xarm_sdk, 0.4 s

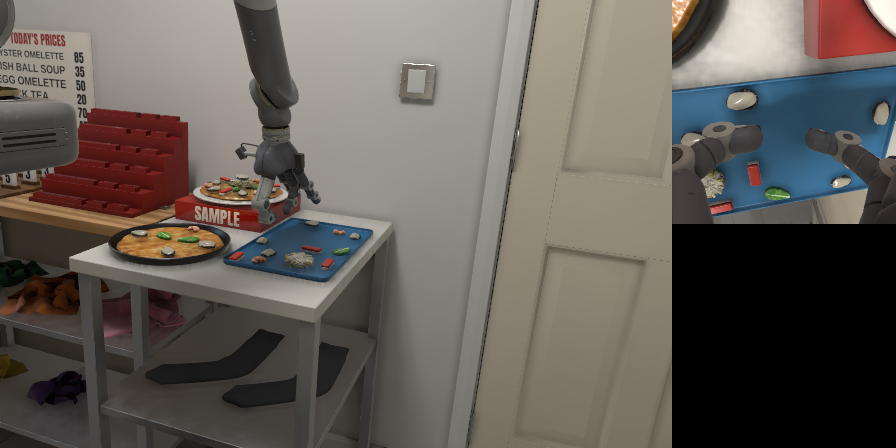R 644 -136 62, 13 -1 -99, 99 -7 13, 38, tips 0 -32 158, 30 124 157, 0 30 161, -30 118 163. Base. Camera -378 -673 379, 90 35 -27, 38 -92 6
arm.set_servo_cartesian([644.2, -135.5, 61.7, 172.3, 0.2, 86.1])
arm.set_gripper_position(214)
arm.move_thumb(0.0, -31.6, 157.7)
arm.move_index(30.3, 124.4, 157.3)
arm.move_middle(0.0, 30.0, 160.5)
arm.move_ring(-30.3, 118.3, 162.5)
base.move(0.0, 0.0, 0.0)

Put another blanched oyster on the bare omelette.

arm.set_servo_cartesian([737.1, -150.9, 47.9, 171.8, 0.2, 92.9])
arm.set_gripper_position(215)
arm.move_thumb(0.0, -31.3, 157.7)
arm.move_index(30.3, 124.5, 157.2)
arm.move_middle(0.0, 30.1, 160.4)
arm.move_ring(-30.3, 124.3, 156.5)
base.move(0.1, 0.0, 0.0)
